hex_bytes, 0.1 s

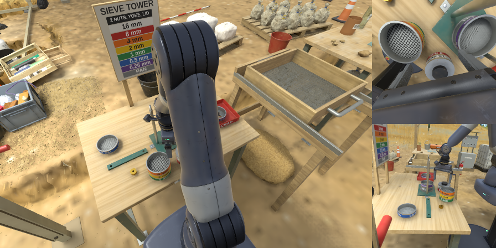R -68 659 459, 1 100 0, -1 0 100, 110. Base. Camera 779, 0 76 65, 100 0 0

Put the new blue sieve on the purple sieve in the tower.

91179F81B800800800000800800800
